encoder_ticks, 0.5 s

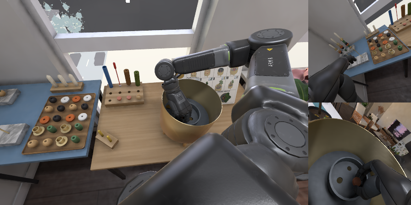R joints 93 68 -111 121 110 -98 -129, 233 -318 184, -2 -2 -100, -100 0 2, 20, tips 15 29 124, 24 65 126, 7 63 125, -10 43 56, -22 41 51. L joints 98 97 -83 121 90 -65 11, 372 403 339, 0 0 -100, -97 26 0, 96, tips 14 31 112, 21 -124 112, 4 -125 113, -13 -125 110, -29 -121 89. Torso joints 311. Base. Head -36 52. Camera 64 -44 674, 48 -36 -80, -59 -81 2
3109,2827,784,3424,3299,938,586,20,15,29,124,24,65,126,7,63,125,-10,43,56,-22,41,51,3164,3149,1100,3426,3069,1304,2173,96,14,31,112,21,-124,112,4,-125,113,-13,-125,110,-29,-121,89,311,0,0,2048,1638,2637

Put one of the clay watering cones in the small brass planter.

3096,2823,780,3420,3287,951,582,5,18,46,119,22,52,122,6,58,123,-10,43,56,-22,42,52,3164,3149,1100,3426,3069,1304,2173,96,15,31,112,21,-124,111,4,-125,113,-13,-125,110,-29,-121,88,311,0,0,2048,1639,2637
